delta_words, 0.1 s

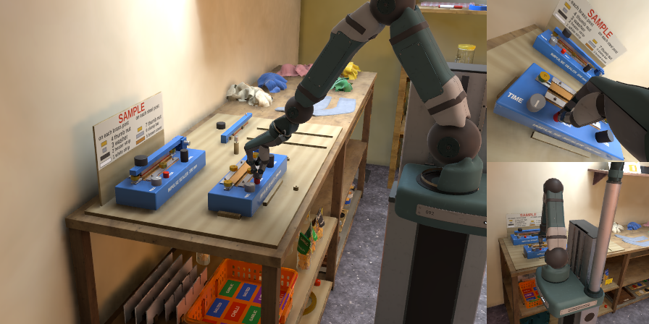R 44 601 1415, -1 100 1, -85 -1 53, 0, tips 15 39 125, 17 50 125, 7 43 73. Base. Camera 701, 0 37 93, 100 -1 0

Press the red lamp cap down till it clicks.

R right 1 down 17 near 1 tipright 1t502518493i502487494m500500498 B500500500
